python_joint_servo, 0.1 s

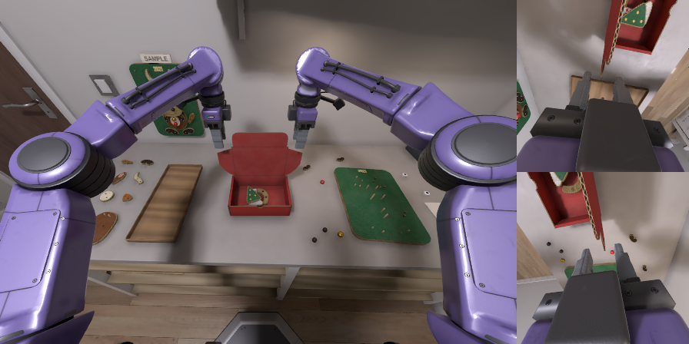R joints 124 15 59 55 -14 -113 -20, 610 -134 232, 0 0 -100, 100 -1 0, 40. L joints 114 17 79 55 -25 -125 -9, 609 127 233, 0 0 -100, -100 0 0, 40. Torso joints 644. Base. Head 0 45. Camera 131 0 562, 71 0 -71, 0 -100 0
right.servo_j([2.161, 0.253, 1.025, 0.968, -0.249, -1.980, -0.343])
right.gripper.move(0.040)
left.servo_j([1.991, 0.298, 1.381, 0.955, -0.438, -2.184, -0.153])
left.gripper.move(0.040)
torso.move(0.644)
base.move(0.000, 0.000, 0.000)
head.move(0.000, 0.786)

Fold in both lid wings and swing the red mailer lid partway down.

right.servo_j([2.143, 0.273, 1.013, 1.027, -0.298, -1.904, -0.358])
left.servo_j([1.961, 0.315, 1.372, 0.999, -0.484, -2.124, -0.170])
